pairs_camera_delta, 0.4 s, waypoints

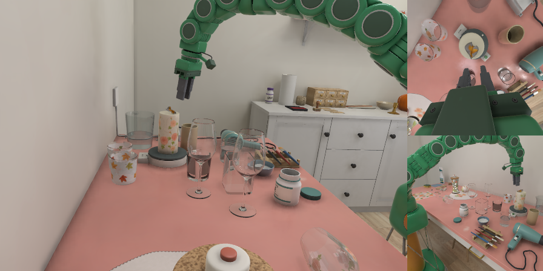R -71 -140 1005, -21 91 36, 48 -22 85, 26. Camera 413, 7 -96 -28

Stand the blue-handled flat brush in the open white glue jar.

position x=+90 y=+9 z=-8 rotation rx=-1.1 ry=+8.4 rz=+1.0
